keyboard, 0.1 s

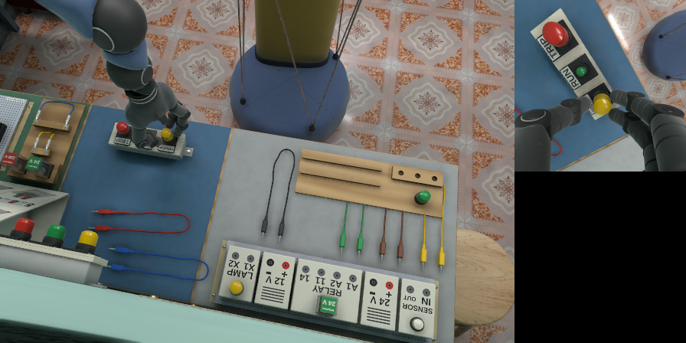R -233 862 413, 0 100 0, 73 0 69, 26, tips 0 -25 177, 15 24 178, -15 24 178. Base. Camera 949, -2 94 34, 100 2 0

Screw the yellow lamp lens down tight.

> d1 f1 q10
